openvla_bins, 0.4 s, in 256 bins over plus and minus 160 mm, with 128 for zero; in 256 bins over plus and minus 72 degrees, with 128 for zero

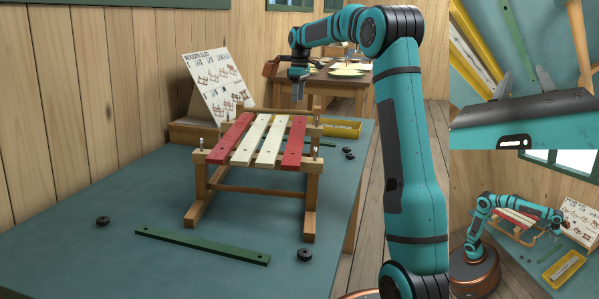R 284 -200 1507, -1 95 32, -51 27 -82, 49. Camera 482, 0 -95 -33

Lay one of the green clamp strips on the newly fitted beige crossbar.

128 196 153 128 119 125 113
